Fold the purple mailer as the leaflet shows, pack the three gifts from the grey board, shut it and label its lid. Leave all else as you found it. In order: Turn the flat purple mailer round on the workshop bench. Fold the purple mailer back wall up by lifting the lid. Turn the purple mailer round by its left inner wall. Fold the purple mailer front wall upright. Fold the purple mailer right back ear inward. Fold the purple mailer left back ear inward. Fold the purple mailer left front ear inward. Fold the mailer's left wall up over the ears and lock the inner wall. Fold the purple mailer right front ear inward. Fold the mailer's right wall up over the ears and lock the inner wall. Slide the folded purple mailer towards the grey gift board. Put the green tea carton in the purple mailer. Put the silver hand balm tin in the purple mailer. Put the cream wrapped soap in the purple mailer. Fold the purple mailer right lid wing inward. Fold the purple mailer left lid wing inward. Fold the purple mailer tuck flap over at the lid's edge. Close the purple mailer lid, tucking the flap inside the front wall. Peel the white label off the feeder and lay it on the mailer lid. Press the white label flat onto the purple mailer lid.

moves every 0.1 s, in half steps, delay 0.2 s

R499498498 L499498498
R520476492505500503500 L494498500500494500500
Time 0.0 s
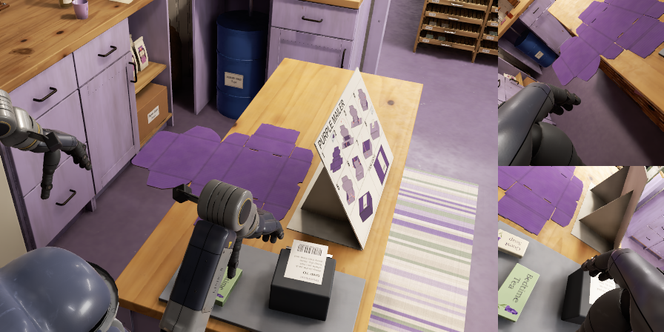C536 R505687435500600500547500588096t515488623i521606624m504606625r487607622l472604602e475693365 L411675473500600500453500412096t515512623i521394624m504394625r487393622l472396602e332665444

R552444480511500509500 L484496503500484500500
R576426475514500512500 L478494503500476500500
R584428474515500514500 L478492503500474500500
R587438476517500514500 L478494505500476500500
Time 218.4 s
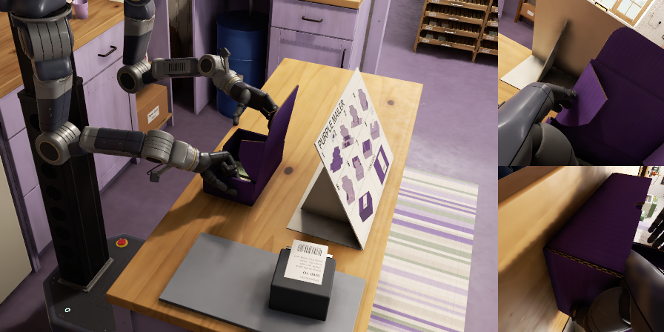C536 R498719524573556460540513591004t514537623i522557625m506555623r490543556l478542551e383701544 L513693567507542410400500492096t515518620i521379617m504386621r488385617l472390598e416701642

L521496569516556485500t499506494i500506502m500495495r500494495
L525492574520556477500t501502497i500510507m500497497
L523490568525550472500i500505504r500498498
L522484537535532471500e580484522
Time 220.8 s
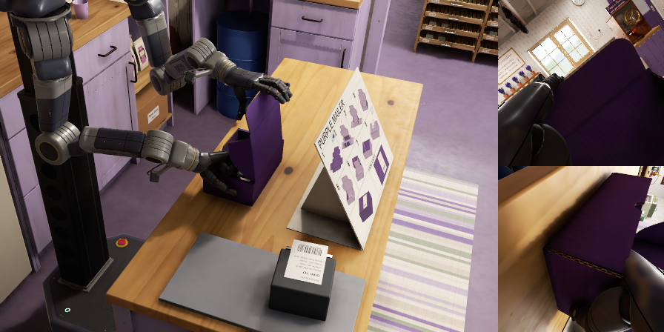C536 R498719524573556460540513591004t514537623i522557625m506555623r490543556l478542551e384701544 L515679553553577465438564545096t516537606i521369607m504370608r487369604l469374582e443699638

L538554482482500481500l500499499
L528538487485500484500l500499499
L519528492488502489500l499498498
L517524495491500492500
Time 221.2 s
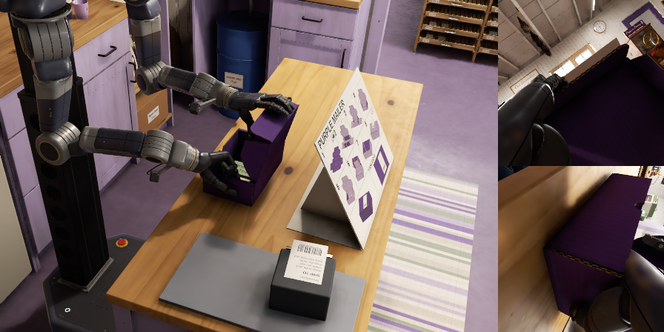C536 R498719524573556460540513591004t514537623i522557624m506555623r490543556l478542551e383701544 L521691549565562456450578536096t516537606i522371607m504370608r487369604l469375584e430701641

L519524494491498492500
L519522494491500492500
L517524493491502490500
L519524494491500490500
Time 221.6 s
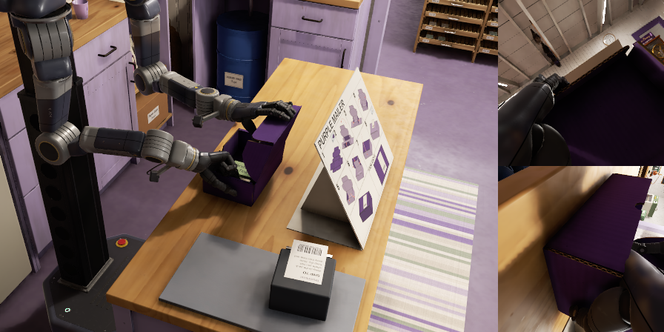C536 R498719524572556460540513591004t514537623i522557624m506555623r490543556l478542551e383701544 L524694547569553452456585531096t516537606i522371607m504370608r487369604l469374583e429701640

L517522495493500492500i499500500
L511516496
L508510498498500501500m500503502
Lr500501501l501500500
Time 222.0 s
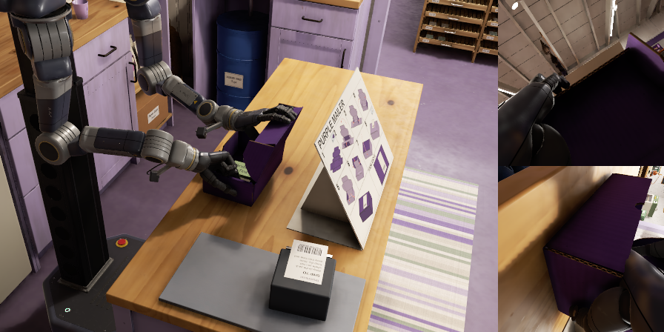C536 R498719524572556460540513591004t514537623i522557624m506555623r490543556l478542551e383701544 L526697546573545449464589526096t516537606i521369606m504367606r487368603l469374583e432701640

Li500502502m501504503r500501502
L506510500i500503502
Lm501505503r500502502l500501500
Lm501505503
Li500503502m501506503
L506510500l500500499
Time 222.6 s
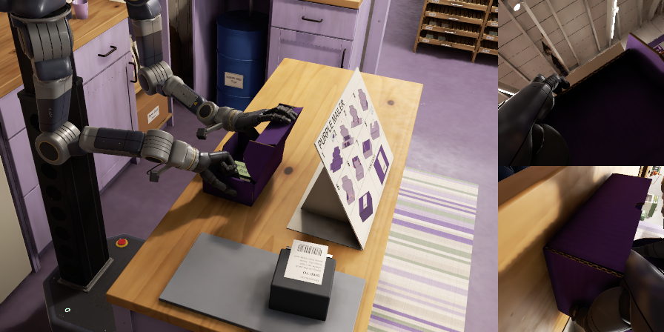C536 R498719524573556460540513591004t514537623i522557624m506555623r490543556l478542551e383701544 L526697546573544448464590526096t516537606i521369606m504367607r487368604l469375583e433701641

Lm500506503l500499497
R502502499500500500500 Ll499498496
Lm500506504r501502501l499497495
Ll499497495
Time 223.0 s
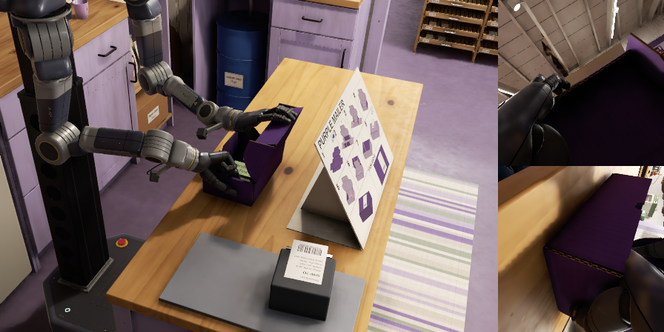C536 R498719524572556460540513591004t514537623i522557625m506555623r490543556l478542551e383701544 L526697546573544448464590526096t516537606i521370607m504368607r487369605l470377586e433701641

Lm501507504l499498496
R500500500500500500500 Ll499498496
Lr500502500l499497495
Ll499497495
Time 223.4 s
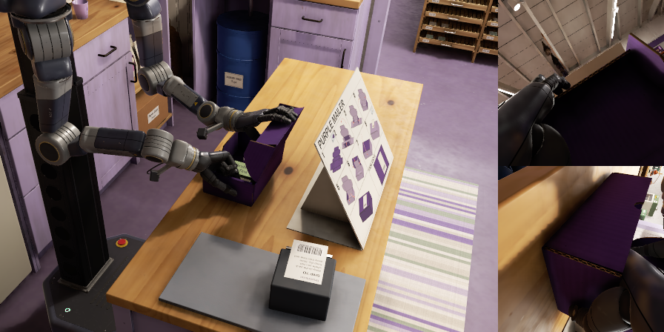C536 R498719524572556459541513590004t515537623i522557625m506555623r490543556l478542551e383701544 L526697545573544448464590526096t516537606i521370607m504369608r488369605l470376584e433701641

Lm500508503l499497494
Lr500501501l499497494
R500500500
Ll499498495
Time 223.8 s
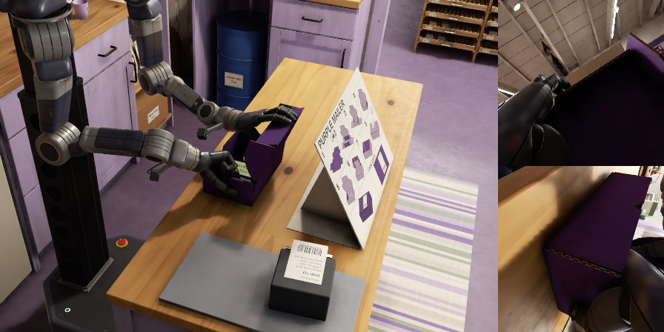C536 R498719523572556459541513590004t515537623i523557625m506555623r490543556l478542551e383701544 L526697545573544448464590526096t516537606i521370607m504369608r488370604l469374582e433701641

Ll499498496
Lm501508503
Rt501517493i499492497m499494497 L501506504501500504500t499495506i500501501m501504502r500500501l500500501
Rt500504499i500498500m500498500 L495490506504500507500t499488510i500501500m500501500r500499500l501502502
Rt500499500i500501500m500501500 L490476509505498509500t500489509i499500500l501502503
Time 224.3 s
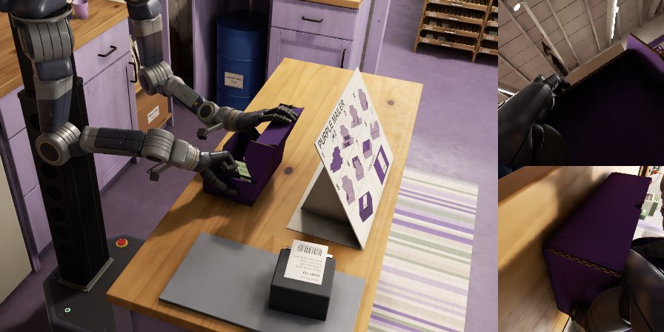C536 R498719523572557460541513590004t515537623i523557625m506555623r490543556l478542551e383701544 L526697545573544448464590526096t516536606i521370607m504369608r488370604l468373580e433701641

R498500501t500498500i500502500m500502500 L489464512504498507500t500491506i500499500
Rt500497500i500503500m500504500 L487460512504498505500t500494503i500499500
Rt500494500i500506500m500506500r500500501l500500501 L488464510504498507500t500496502
Rt500486500i500514500m500514501r500497503l501498503 L490468507505500509500
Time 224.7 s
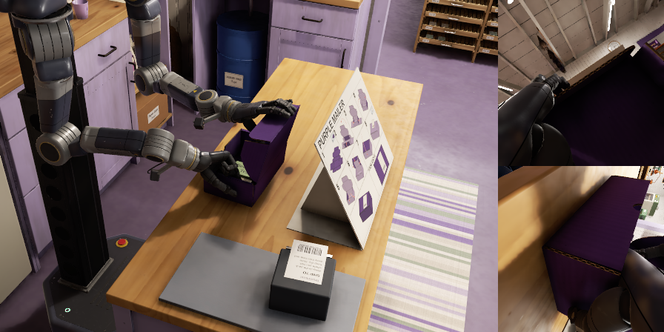C536 R498719523572557459541513590009t515534624i523559625m506558624r490543556l478542551e383701544 L524691547571550450459587528096t515524616i521370607m504370608r488369604l469374583e429701640

Rt500479500i501521500m500522501r500498506l501499503 L492468507507500508500
Rt500475501i501525501m500522502r500500505l501498504 L491468505507500508500
R496496501t501477501i501526500m500526501r500500503l501498503 L489468505507500508500
R474472512500496500500t501476499i500525498m500526500r500500503l501498503 L485450507511500515500t500504499i500503502m500500501r500501501l500501501
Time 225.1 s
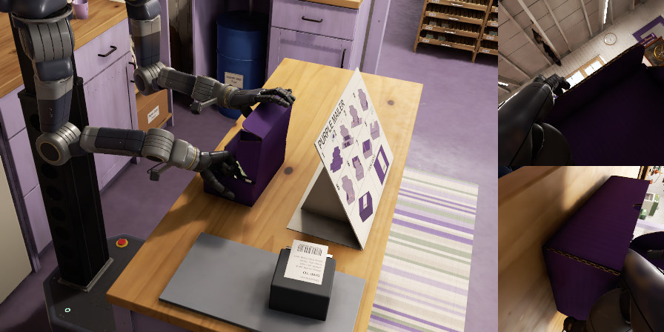C536 R498719523572556459541513590045t515517624i523577625m506577625r490541560l478540554e383701544 L522684549568556453454583532096t515521618i521370607m504370608r488369604l469375583e429701640

R450440521502496501500t500483498i500519497r500500503l501500502 L483430505516500524500t500502498i500506504m500502502r500502501e559492474
R443416518520500517500t500490498i500507499r500500502 L480424498522502531500t500506497i500507506m500506506r500507506l502505506
R449410505534502536500i500501500r500500502l500501501 L486428490526502538500t500498501i500511509m500512510r500512510l502509510
R461434481536502543500l500500501 L504442480532500543500t500496502i500511508m500512509r500512509
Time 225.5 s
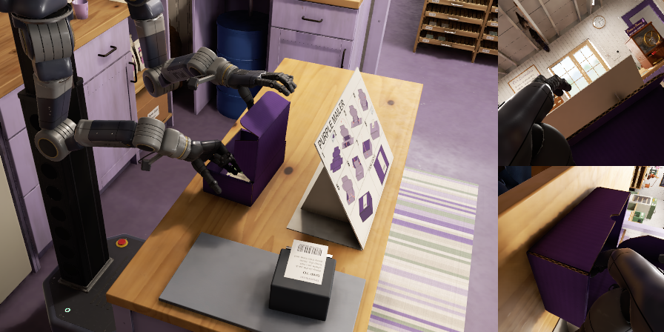C536 R491710527571559463539511592096t515489624i524607624m506605625r490541564l479538558e381701548 L519672550559570459442572539096t515524616i521374610m504371609r488370605l469376584e437701637

R473462458532502543500l500500501 L521454473535500546500i500513508m500513508r500513509l501511510
R485484425524502539500r500499501 L532470467533500546500t500497501i500512507m500512507r500512508l501512509
R499498394517502535500 L539490463534500548500t500498502i500511506m500511506r500512506l500511508
R527512402513500529500 L540504467533500546500t500497502i500511504m500511503r500513503l500510506
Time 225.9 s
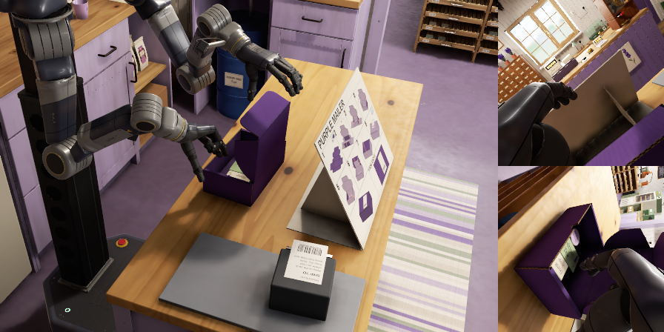C536 R483699521549585480538500592096t515488623i524606624m506606625r490541565l479539559e393700528 L520661545532592478424538553096t515520618i521388620m504386621r488386618l472388597e466687620

R561524431509500524500 L539508471530498545500t500494504i500511502m500511501r500513500l500509505
R581536457507500523500 L534520481530498543500t500492503i500511500m500512500r500511500
R589546471506500521500 L527540492529500541500t500488504i500511500m500512500r500511500
R591552483513502515500 L516546499526500536500t500489502i500511500m500512500r499512500l501507503
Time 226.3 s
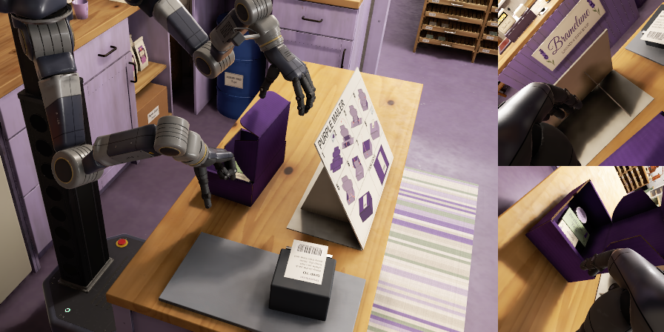C536 R491703502528595489539500592096t515488623i524606624m506606625r490540566l479539559e406691507 L528663538496600503418495557096t515515622i521403626m504401625r488403622l472401605e480664605

R585550503531506505500 L505524503515500521500t500486501i500512500m500512500r499512500l501508503
R568542519541508498500 L495504506t500487500i500510500m500511500r500506500l500509502
R534522517525506494500 Lt500489500i500504500m500505500r500505500l500507501
Lt500489500i500502500m500503500l500505500
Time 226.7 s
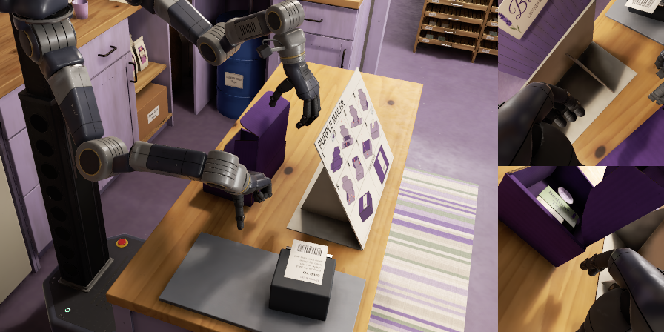C536 R510715500518598506541487590096t515488623i524606624m506606625r490540566l479539559e422680501 L530670538474595518422468554067t515499625i521418625m504417625r487417622l473410609e483651598

R497500505 Lt500493500i500505499m500502499r500503500l500505500
Lt500500499i500501500m500501500r500501500l500502500
Lt500500499l500502500
Lt501489499i500504500m500503500
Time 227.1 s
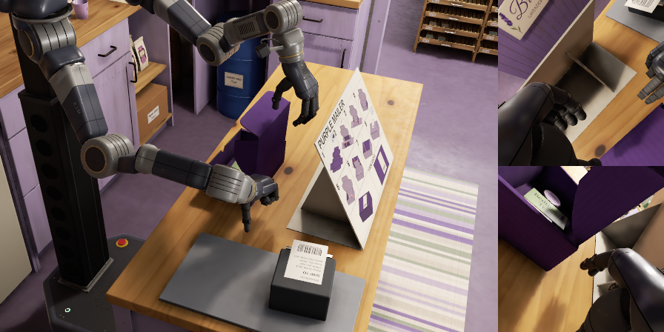C536 R513716502521597513543480588096t515488623i524606624m506606625r490540566l479539559e426679501 L529669538475595518422469554050t515488624i521423625m504422625r487421622l473418609e483651598

R499502502 L499498504t500496501i500499500m500501500
R499502502 L498498507
Lm500498500
Lm500499500
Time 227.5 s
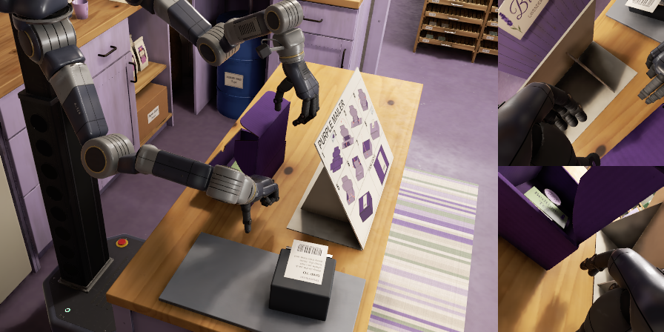C536 R513717502521597512542480588096t515488623i524606624m506606625r490540566l479539559e426679501 L530669538475595518422469554045t515483624i521424625m504423625r487421622l473419609e483651598

hold
hold
R499498502 L472504517501502504500
L444512530504506507500
L446526529507506508500
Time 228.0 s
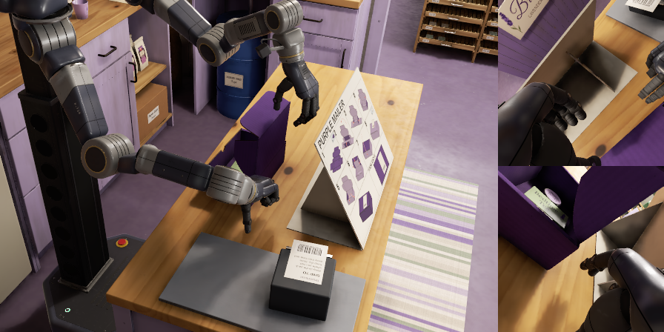C536 R513717502521597512542480588096t515488623i524606624m506606625r490540566l479539559e426679502 L529670539474595518422469555048t515485625i521421625m504422625r487421622l473419609e483652599

R500498508501500502500 L456536522504502507500
R509498529502502506500 L453534523497500497500
R518496553503502510500 L448524528489500485500t500499499
R522496564504502511500 L447520531482500476500
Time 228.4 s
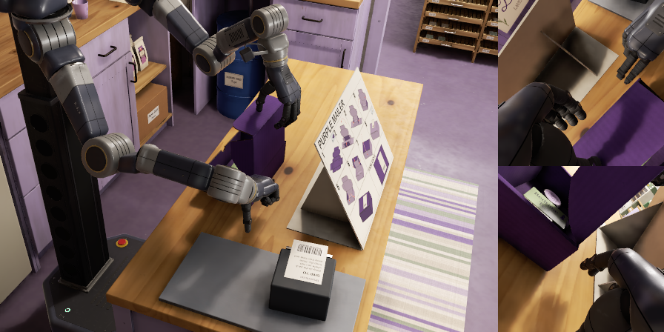C536 R514717503520597513543480588096t515488623i524606624m506606625r490540566l479539559e426678502 L518676544471593521425464556049t515486625i521421625m504422625r487421622l473419609e480661601

R522496566503502510500 L450520528479500473500
R522496564504500507500e522492512 L455520524479500473500t501499500
R521498563504500507500 L460522520479500471500
R520500559502500506500 L464526519479500471500i501502500
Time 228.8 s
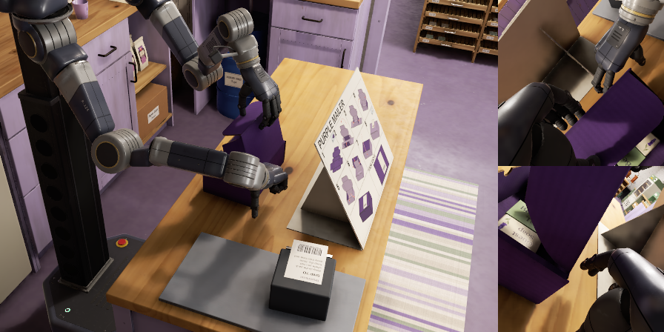C536 R519716516512598515546481587096t515488623i524606624m506606625r490540566l479539559e430678505 L508680549489599508420486559048t515485624i521420625m504422625r487421622l473419609e471678610

R515498556502498506500 L467528516480502475500
R506498546504498505500 L480518510487502485500i501503500
R500498535504498505500 L493506504496500495500t501500501i500503500
R500500519 Lt500500501
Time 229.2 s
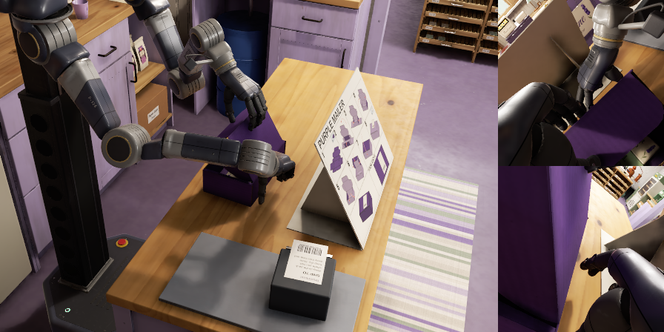C536 R522716529507598517546482587096t515488623i524606624m506606625r490540566l479539559e435677509 L501685553508599493420511560048t515485624i521420625m504422625r487421622l473419609e458692622

hold
Li500503500
R496498501
R494498502 L496502501499500496500
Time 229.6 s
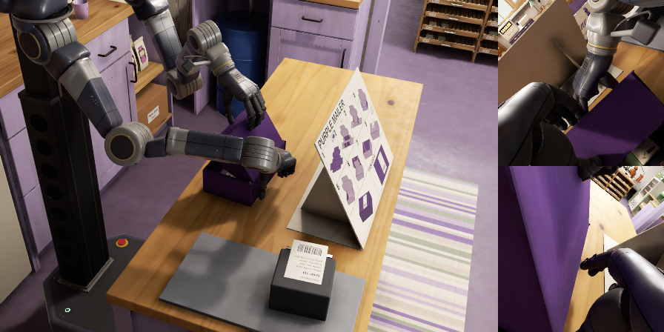C536 R523717532505598519546481587096t515488623i524606624m506606625r490540566l479539559e436676511 L501686552509599492420512559049t515485625i521422626m504422625r487421622l473419609e456693624

R490498501 L489502505492496488500
R485498500502502499500 L484504509485494477500
R487496500 L480506510482492474500t500498499
R492498502500500500500 L480510510482492474500
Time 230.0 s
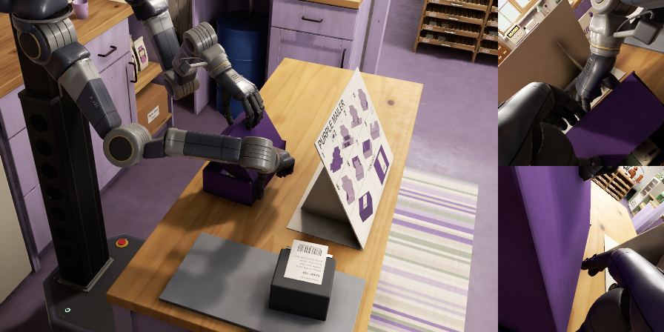C536 R522716532505598519546481587096t515488623i524606624m506606625r490540566l479539559e435677510 L500686553516598488420520557048t515485625i521422626m504422625r487421622l473419609e453695625

L485516507485494479500i499502499
L493522504490498488500
R500498500 L502534499500500500500
L511546496507498508500
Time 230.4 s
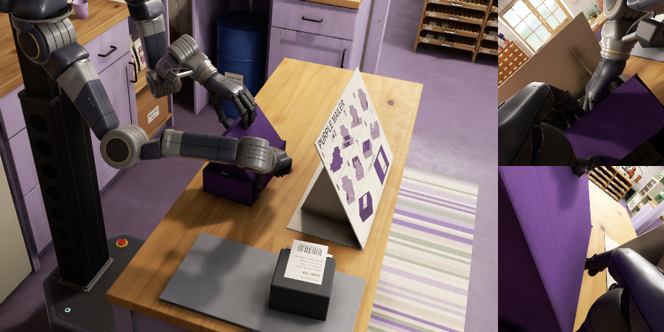C536 R520716532505598519546481587096t515488623i524606624m506606625r490540566l479539559e434678510 L498689554532592479423539550047t514484624i521422625m504422625r487421622l473419609e439700634

L515544493512498517500t501499500
L511538495516500524500
L503532497516500524500
L496528501512500519500t500497500i501501500r500503500l500503500
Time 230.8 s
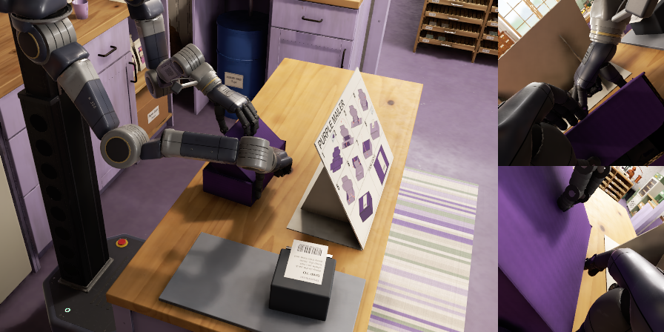C536 R520716532505598519546481587096t515488623i524606624m506606625r490540566l479539559e434678510 L499697553524596484419529552050t515487624i520422625m504422625r487421622l473419609e438700635

L497518503507500510500t500491500i501501501m500502500r500506500l500506500
L499510502504500505500t500489499i500503500r500505500
Li500503500
hold
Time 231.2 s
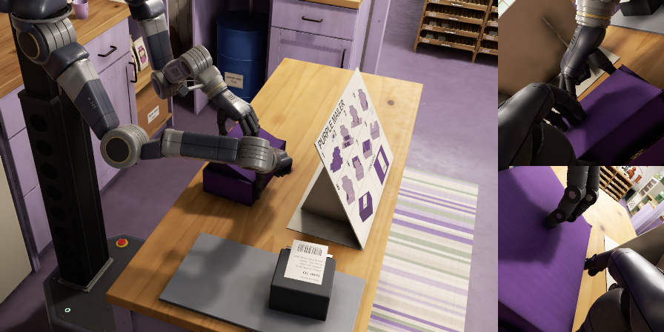C536 R520716532505598519546481587096t515488623i524606624m506606625r490540566l479539559e434678510 L499701553514599491417516553053t516489624i521422625m504421625r487425622l473423609e444699631

hold
hold
hold
R500498500
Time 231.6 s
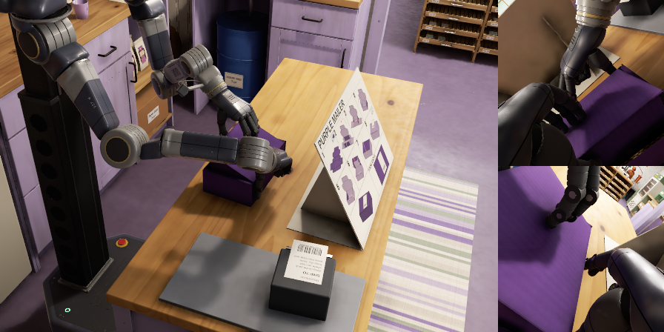C536 R520716532505598519546481587096t515488623i524606624m506606625r490540566l479539559e434678510 L499701553513599491417516553051t516488624i521422625m504421625r487426622l473425609e444699631

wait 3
L495510504t500493500i500501501m500501501r500498500l500498500
L492512507t500501501i500494501m500494501r500490501l500493500
L492512507503500503500t499511500i500487500m500488500r500484501l500485499
L492512507504500505500t499513500i500485500m500488501r500484500l500484498
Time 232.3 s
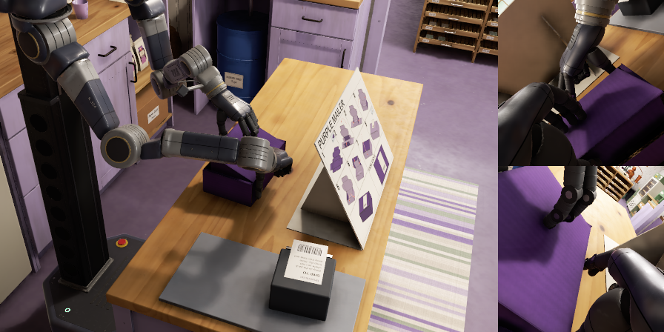C536 R520716532505598519546481587096t515488623i524606624m506606625r490540566l479539559e434678510 L498702554513599491417516553052t516488624i521421626m504420625r487425622l473423609e443699632

L492510507504500505500t499511499i500487499m500488500r500488499l500490498
L489510505504500505500i500491499m500491500r500493499
L489512505504500505500t500501500i500498500l500497499
L489516505504500507500i500502500
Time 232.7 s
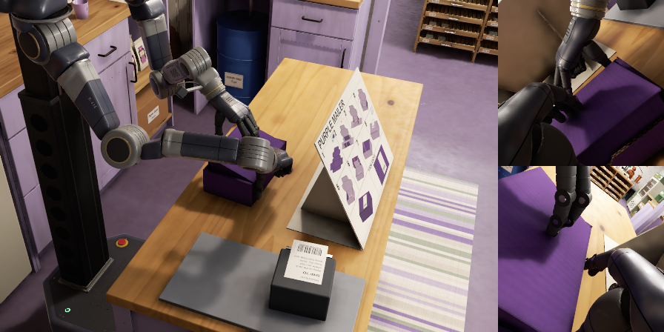C536 R521716532505598519546481587096t515488623i524606624m506606625r490540566l479539559e434678510 L497704555511599493416513553082t515501624i521404625m504405625r487406622l473407607e442699632

L491516505504502507500
L491512505504502505500m500501500
L491510505504500505500m500503501
L491510505i500501501m500505501
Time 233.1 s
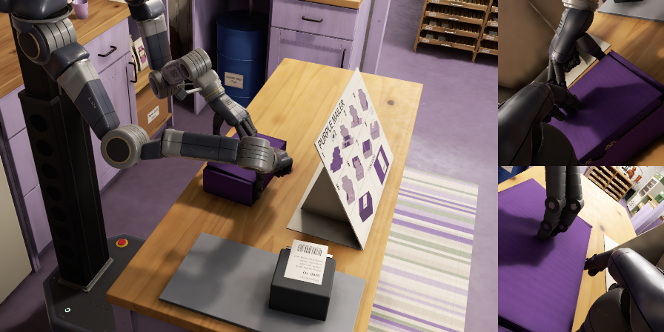C536 R521716532505598519546481587096t515488623i524606624m506606625r490540566l479539559e434678510 L495706556507600495416509554085t515502625i521404625m504399625r487404622l472404606e441700633

L493508504501500504500m500507501
Lm500508501
Lm500508501
Lm500508501
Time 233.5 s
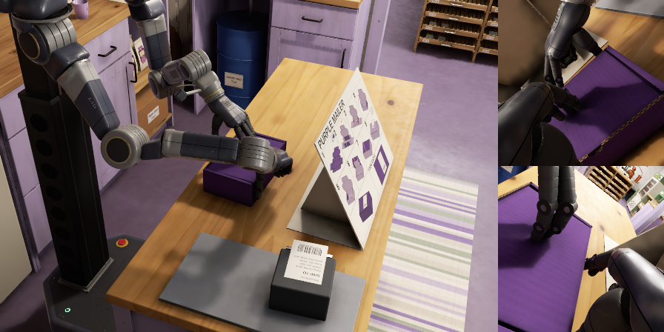C536 R520716532505598519546481587096t515488623i524606624m506606625r490540566l479539559e434678510 L494707556505600496416507554084t515501625i521405626m504400625r487404622l472404606e441700633

Li500500499m500509500
Lm500509500
Lm500508500
Li500499500
R499490498498500501500t500504501i500493501m500496500 L493498504t500497500i500505500m500508500r500504500l500503501
R503450482489498499500t500512501i500485501m500488500 L488468508t500489499i500513500m500513500r500512500l500511503
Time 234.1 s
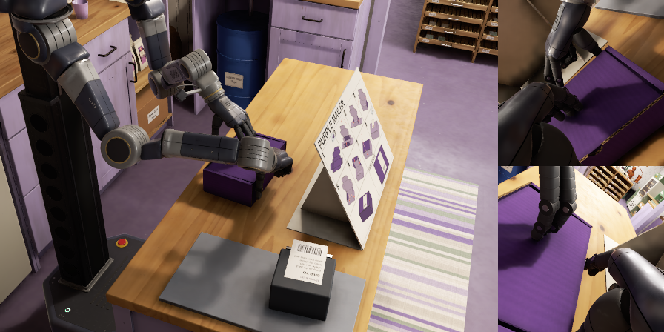C536 R521716532505598519546481587096t515488623i524606624m506606625r490540566l479539559e434678510 L494707556506600496416507554081t515501625i521405625m504405625r487404622l473404606e441700633

R503406468478494496500i500486501m500488500 L483436512501502502500t500489500m500513500l500509502
R488388466465492496500t500513500i500488500m500488500 L491442513500510500500t500489500i500512500m500512500r500511500l500512501
R468392472457488496500t500513500i500488500m500488500 L505466515502518499500t500489500i500512500m500512500r500512500l500512500
R458412477448486495500t500514500i500489500m500488500e502466466 L516480524502526501500t500490500i500512500m500510500r500512500l500512500
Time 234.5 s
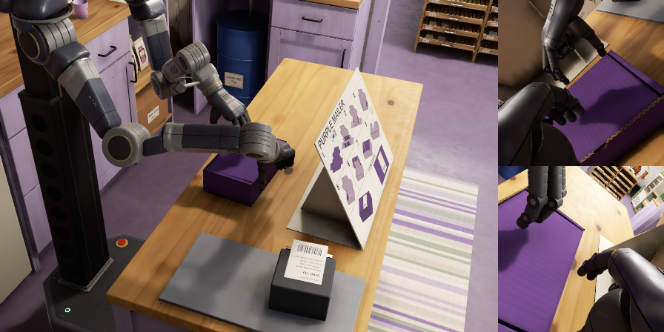C536 R521705528506599511544487589081t515498624i524592625m506596625r490540566l479539559e436674507 L492701558505600496416506554061t515492624i521416625m504418625r487414622l473413609e444699631

R452436479442484495500t500513500i500488500m500488500 L524484532501536502500t500490500i500505500m500504500r500505500l500505500
R462468472440480495500t500511500i500488500m500488500 L536486537500548500500t500499500i501500500m500499500r500505500l500504500
R477492465442480495500t500510500i500488500m500488500 L544488543502558499500t501494499i500504500m500503500l500502500
R487504458444480494500t500509500i500494500m500489500 L553492544504564501500t500498500i500502500m500502500e555482517
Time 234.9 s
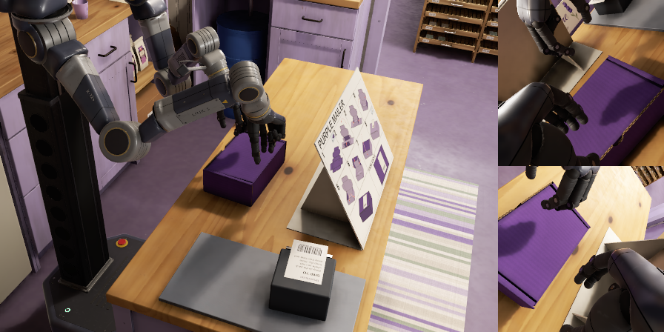C536 R513686520511596473535521591051t515514624i524578626m506581625r490540566l479539559e436668500 L495695562503600497429505570036t515480625i521429625m504430625r487427622l473426609e447698632

R494506452443478497500t500507500i500496500m500495500 L558494545504568501500t500494499i500503500m500501500e568474517
R507506441443476497500t500503500m500497500 L560494545502568501500t501485497i500507498m500503499
R520504429444474496500t500499500 L561496542500568500500t500498500i500502500m500501500
R536504418445474498500t500504499i500497499m500496499r500500499l500500499 L565496541502570499500t500504501i500498500m500499500
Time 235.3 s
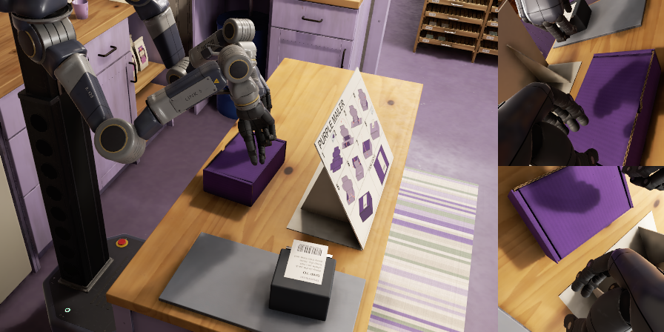C536 R510685509522575437523559578028t515525624i524567626m506568625r490540566l479539559e435666496 L507693572501600498469502595030t515476624i521431625m504431625r487430622l473428609e458694635

R548506412448474499500t500502500i500500499m500499500r500501500l500500501 L567496540502570499500m500498501
R561510404454474499500t500504499i500499499m500499499l500501500 L570498537502568501500
R568512400458476498500t500500501i500502500m500501500l500500501 L567500534502564501500
R562516410458474500500i500501501 L540498521502538499500
